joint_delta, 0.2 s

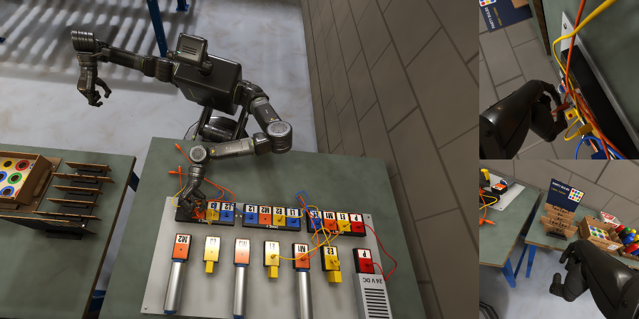R joints 143 83 -74 119 105 -93 47, 421 -321 984, 0 26 -97, 100 0 0, 12, tips 18 27 106, 17 66 108, 7 43 74, -10 40 66, -21 39 59. L joints 135 36 -112 104 35 -72 15, 704 212 899, 59 72 -36, -76 65 7, 1, tips 19 -34 106, 22 -56 108, 7 -45 63, -10 -43 56, -22 -42 51. Torso joints 84. Base. Camera 878 362 1742, -47 -9 -88, -33 94 8

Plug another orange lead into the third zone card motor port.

R500500500500500500500501t500500500i500500500m500500500r500500500l500500499 L498498498495498502496499t503488493i499511493m500500500r500500500l500500500 B500500500
